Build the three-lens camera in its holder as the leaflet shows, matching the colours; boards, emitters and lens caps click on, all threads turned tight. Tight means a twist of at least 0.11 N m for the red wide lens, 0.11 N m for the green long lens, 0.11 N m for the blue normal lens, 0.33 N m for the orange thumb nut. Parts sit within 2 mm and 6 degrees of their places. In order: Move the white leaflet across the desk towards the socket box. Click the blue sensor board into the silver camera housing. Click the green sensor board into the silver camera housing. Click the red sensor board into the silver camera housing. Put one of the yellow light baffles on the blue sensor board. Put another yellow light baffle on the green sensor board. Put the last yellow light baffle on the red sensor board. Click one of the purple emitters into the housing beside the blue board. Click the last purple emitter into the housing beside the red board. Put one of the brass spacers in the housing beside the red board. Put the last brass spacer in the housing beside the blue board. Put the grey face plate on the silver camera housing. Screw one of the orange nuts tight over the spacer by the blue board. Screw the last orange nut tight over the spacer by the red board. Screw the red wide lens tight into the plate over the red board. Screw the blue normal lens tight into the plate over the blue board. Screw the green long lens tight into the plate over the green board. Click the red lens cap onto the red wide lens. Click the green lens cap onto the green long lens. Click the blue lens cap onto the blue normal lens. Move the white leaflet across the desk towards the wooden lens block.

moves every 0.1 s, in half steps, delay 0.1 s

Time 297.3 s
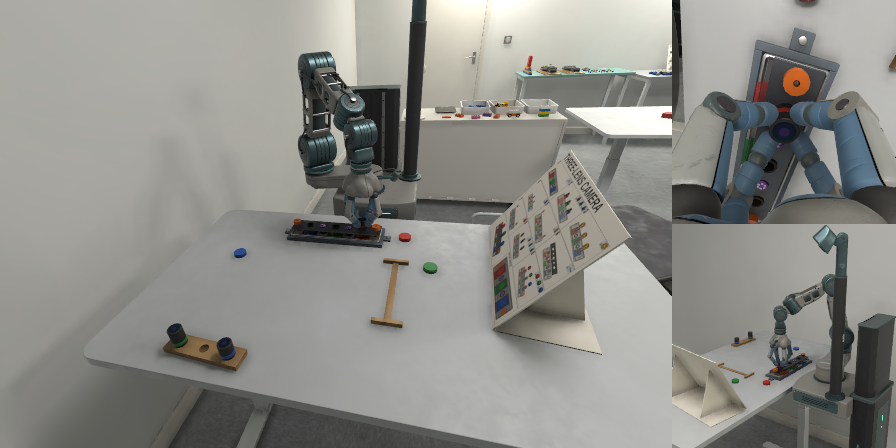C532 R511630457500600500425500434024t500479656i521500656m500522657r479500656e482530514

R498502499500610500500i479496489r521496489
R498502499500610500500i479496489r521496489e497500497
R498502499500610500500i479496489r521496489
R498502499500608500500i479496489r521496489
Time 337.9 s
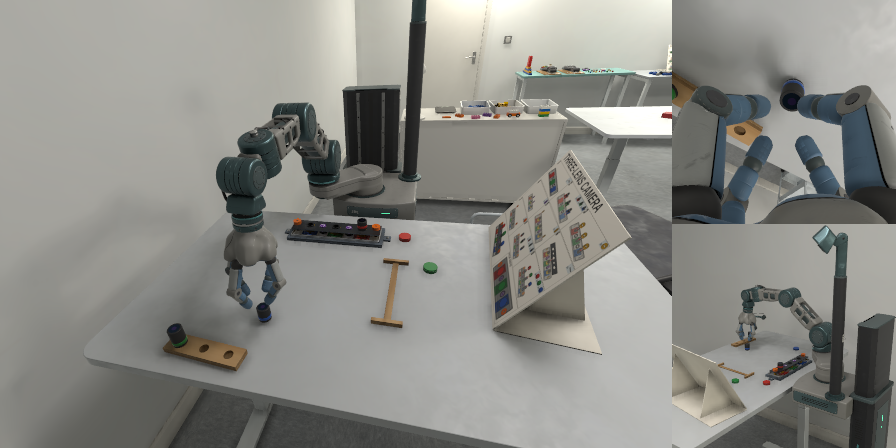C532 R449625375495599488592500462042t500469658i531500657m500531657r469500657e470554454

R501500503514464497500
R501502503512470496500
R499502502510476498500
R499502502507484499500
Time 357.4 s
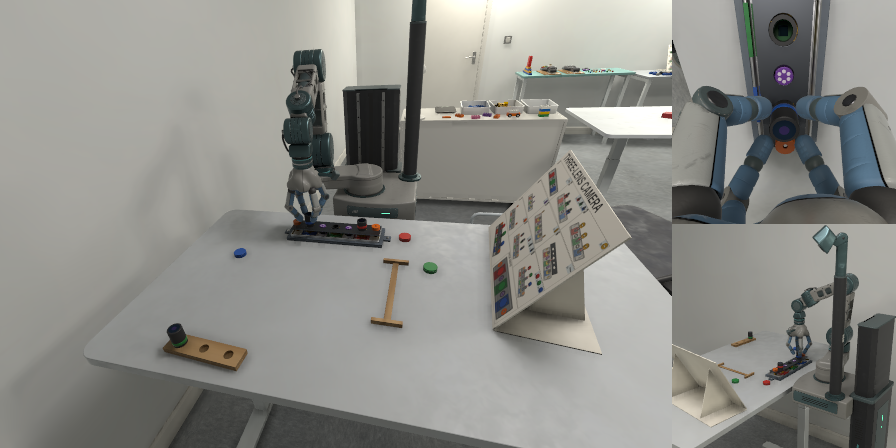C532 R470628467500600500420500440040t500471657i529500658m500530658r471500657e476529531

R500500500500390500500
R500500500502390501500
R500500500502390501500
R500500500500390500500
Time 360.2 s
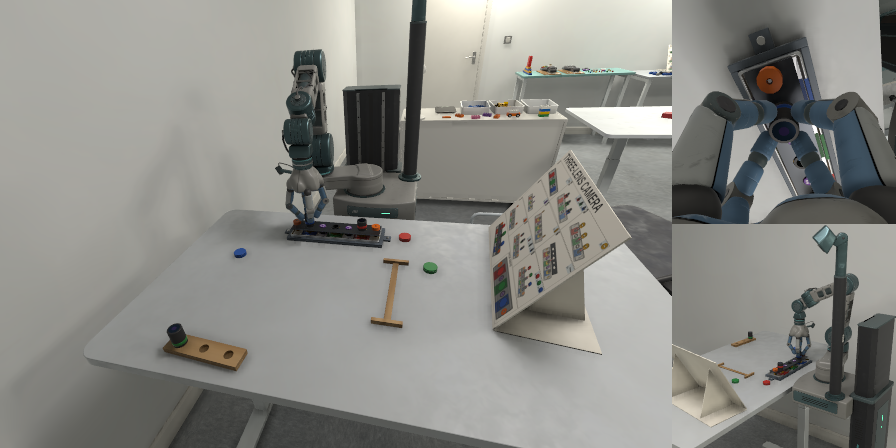C532 R470628467500600499600500503025t500478657i522500658m500522657r478500657e477529531

R500500500500610500500e495496496
R500498500500612500500m500486493
R500498500500612500500
R501500498501610498500
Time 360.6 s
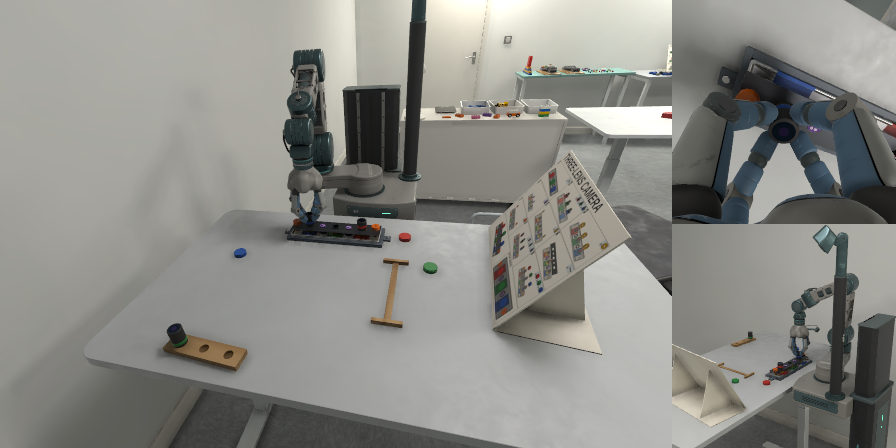C532 R470629468499600500577501436024t500478657i521500658m500522657r478500657e476529531

R501498498498610499500
R500498500498610499500
R500498500500610500500
R500498500500610500500
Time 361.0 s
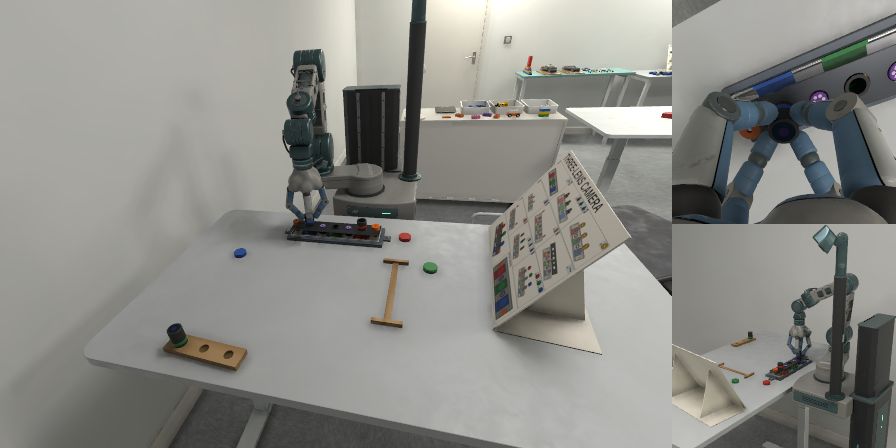C532 R470629467500600500506500400024t500478657i521500658m500522657r478500657e476529530

R500500500500612500500
R500500500498612499500
R500498500500610500500
R500498500500610500500e496498500
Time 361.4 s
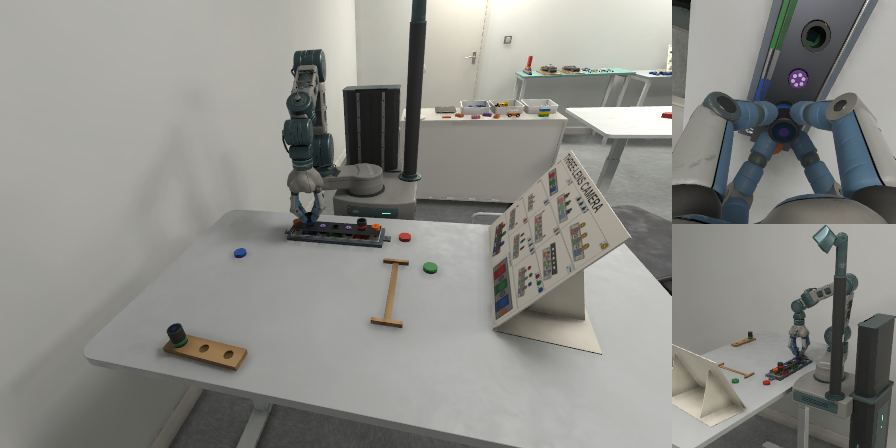C532 R470629467500600500431500428024t500478657i521500658m500522657r478500657e477529530

R500500500500610500500
R499498502498610499500
R501498498498612499500
R500498500500612500500
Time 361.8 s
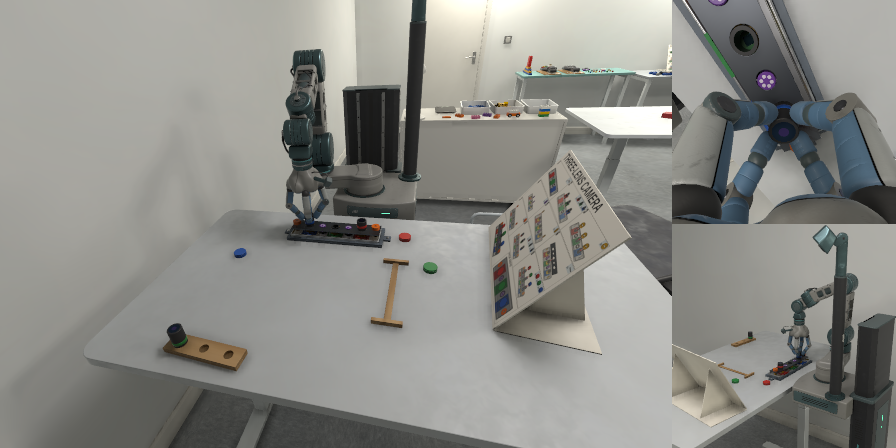C532 R469629467500600500401500512024t500478657i521500658m500522657r478500657e476529530

R500498500500610500500
R500500500500610500500
R500498500500610500500
R500498500500610500500i484499492m501486493r513499494
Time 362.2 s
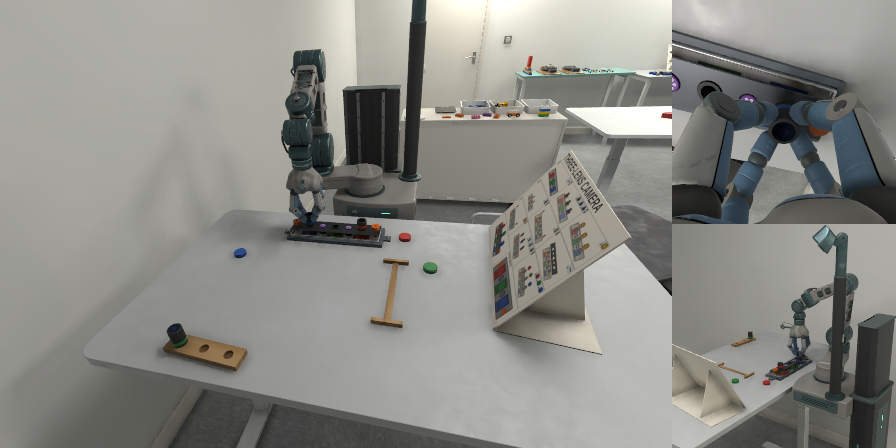C532 R469629467501600500433500574024t500478657i521500658m500522657r478500657e476529530

R500500500500604500500i484499492m501486493r513499494
R502498501500566500500i484499492m501486493r512499494
R503498499500524500500i484499492m501486493r512499494
Rt500508497i486499494m501488495r510499496
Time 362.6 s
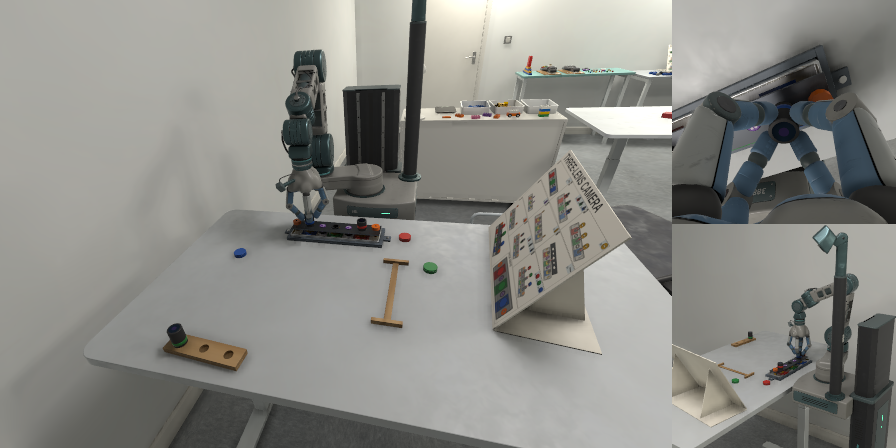C532 R469629467501600500486500599024t500478657i521500658m500522657r478500657e477529531

Rt500507497i488498494m501490495r509498496
R500498500t500505498i491499496m501493497r506499497
R500498500500496500500t500502499i497500499m500497499r502500499
R500498500500490500500t500499500i501500500m500501500r499500500
R500496500500474500500t500497500i503500500m500503500r497500500
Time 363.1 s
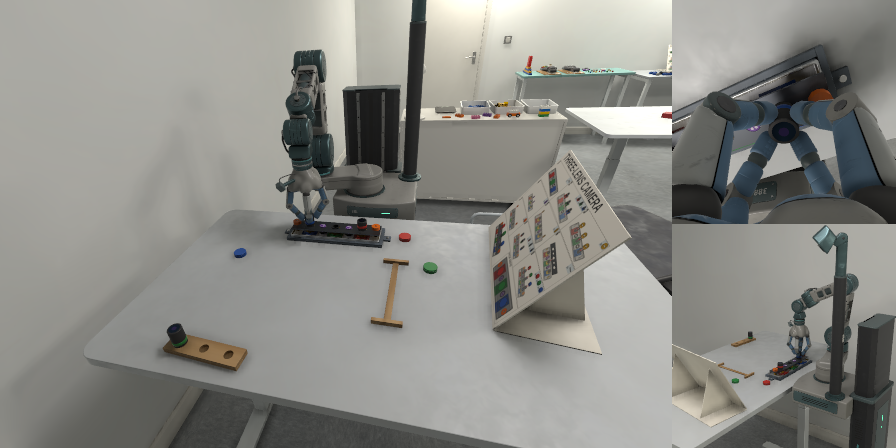C532 R470629467500600500485500599025t500478657i522500658m500522657r477500657e477529531

R500496500500456500500t500495500i505500500m500505500r495500500
R500498500500428500500
R500500500500404500500i504500500r498500500
R500500500500392500500r499500500
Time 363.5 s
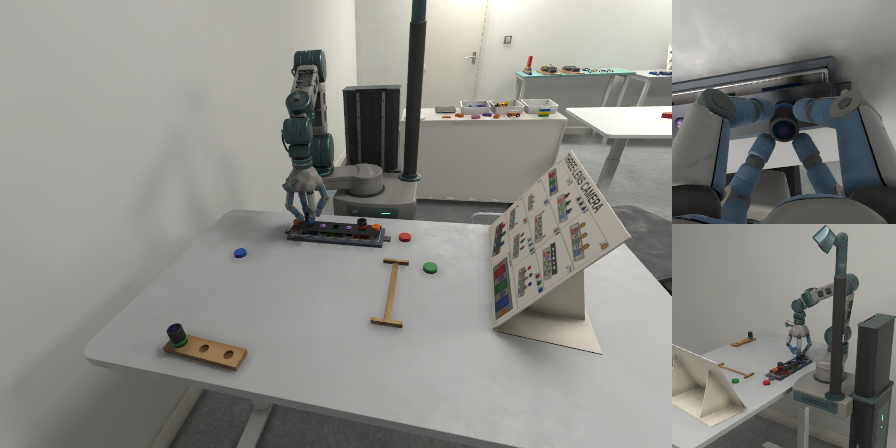C532 R470628467500600500454500589035t500473657i526500658m500527657r473500657e477529531

R500500500500390500500t500499500m500501500
R500500500500390500500r499500500
R500500500500390500500
R500500500500390500500
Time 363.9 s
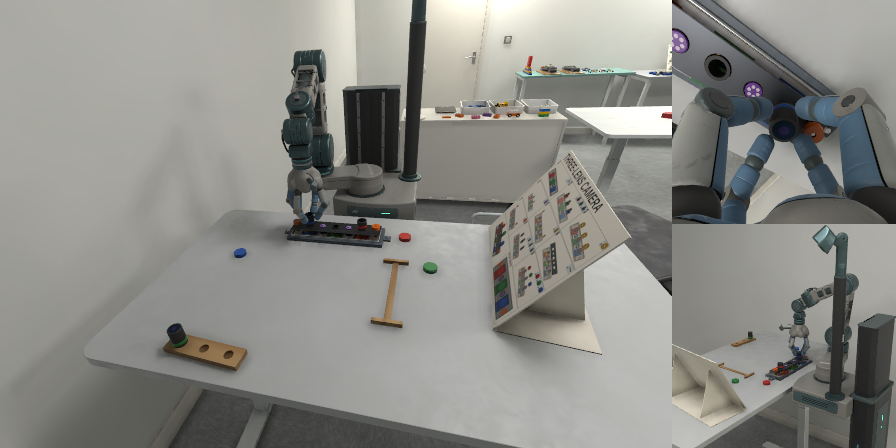C532 R470628467500600500404500528037t500472657i529500658m500528658r472500657e477529531

R500500500500390500500
R500500500500390500500
R500500500500388500500
R500500500500388500500
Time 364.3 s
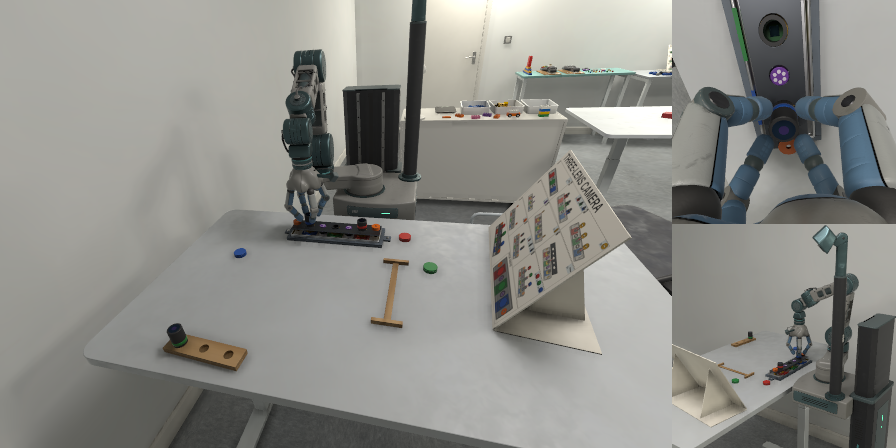C532 R470628467500600500414500449038t500472657i529500658m500528658r472500657e477529531

R500500500500390500500
R500500500499390502500
R500500500499390502500
R500500500502390501500
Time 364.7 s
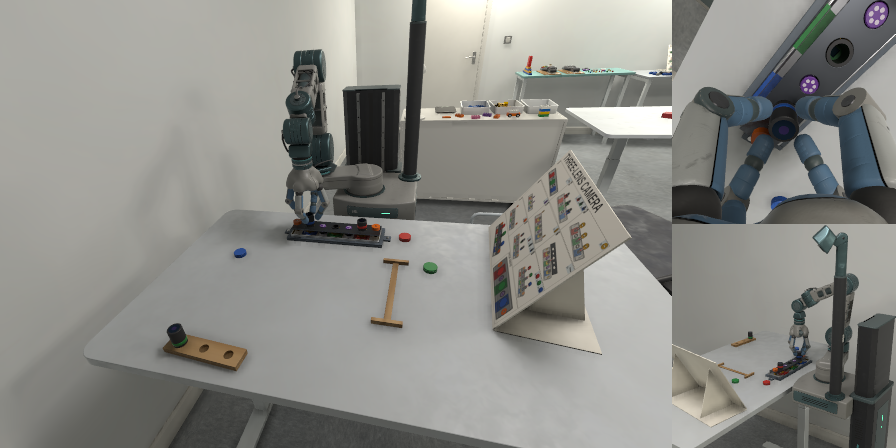C532 R470628467500600500479500402038t500472657i529500658m500528658r471500657e477529531

R500500500502390501500
R500500500500390500500
R500500500500390500500
R500500500500390500500
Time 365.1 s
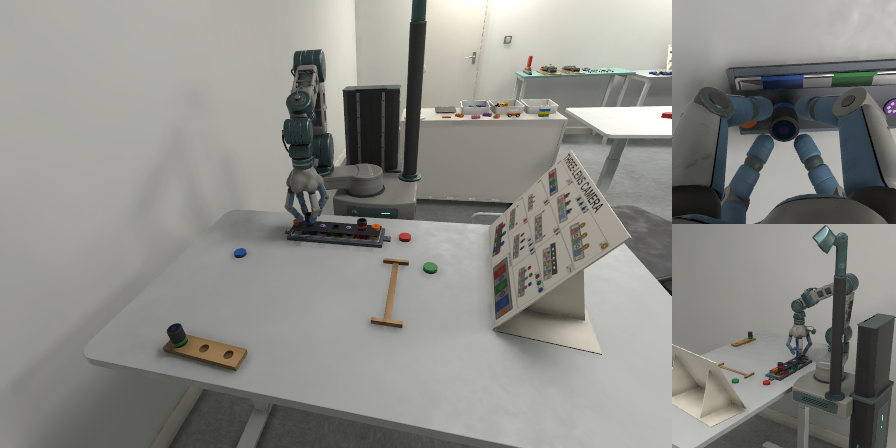C532 R470628467500600500557500418038t500472657i529500658m500528658r471500657e477529531

R500500500500390500500
R500500500499390502500
R500500500499390502500
R500500500500388500500
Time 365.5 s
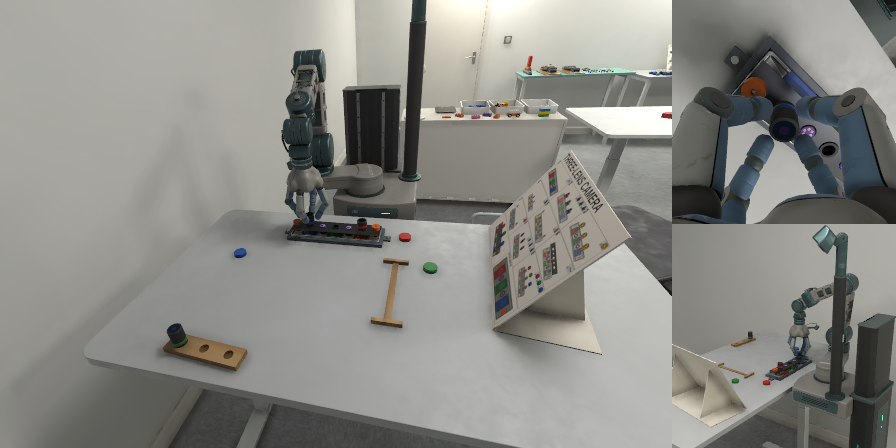C532 R470628467500600500600500496038t500472657i529500658m500528658r471500657e477529531

R500500500500388500500
R500498500500390500500
R500498500500398500500
R500500500499436502500
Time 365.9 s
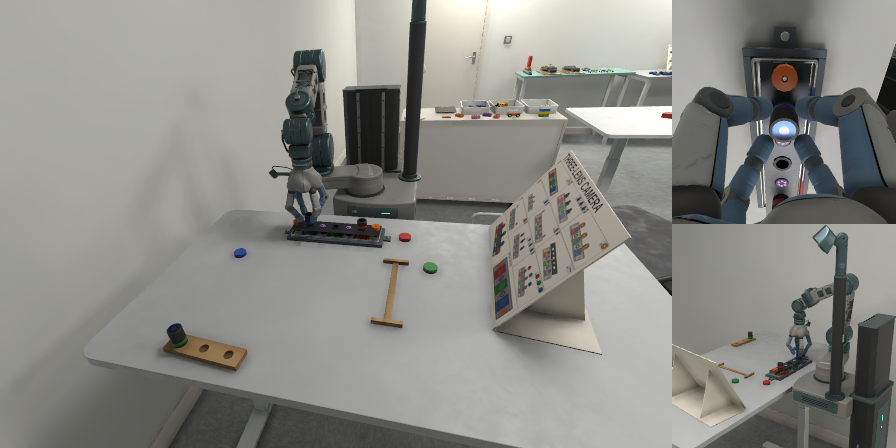C532 R470628467500600500578500563038t500472657i529500658m500528658r471500657e477529531

R500500500499476502500
hold
hold
R500502500500504500500t500504500i494500499m500495500r504500500
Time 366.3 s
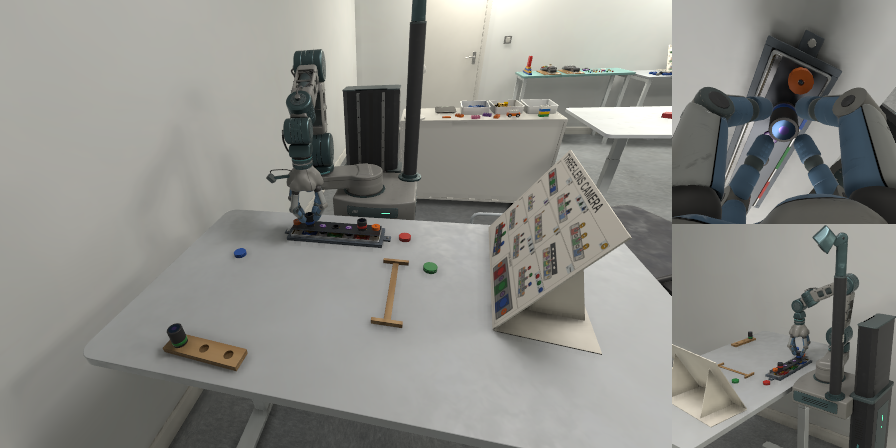C532 R470628467500600500556500583038t500472657i529500658m500528658r471500657e476529531

R500502500500510500500
R500502500500526500500t500504500i494500500m500495500r504500500
R500502500500544500500t500504500i495500500m500495500r504500500
R500502500500572500500t500504500r504500500
